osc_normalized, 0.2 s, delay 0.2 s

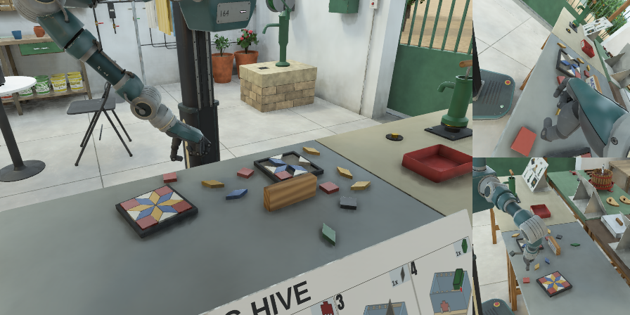R 187 -241 858, 0 0 -100, 43 90 0, 31, tips 15 16 108, 16 79 108, 6 44 74, -10 40 66, -21 39 59. Base. Camera 956 -732 1312, -68 59 -45, 67 75 -3

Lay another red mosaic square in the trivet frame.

[-0.053, -0.081, -0.099, -0.003, -0.003, -0.012, 0.36, 0.000, 0.000, 0.000, 0.000, 0.000, 0.000, 0.000, 0.000, 0.000, 0.000, 0.000, 0.000, 0.000, 0.000, 0.000, 0.000, 0.000, 0.000]
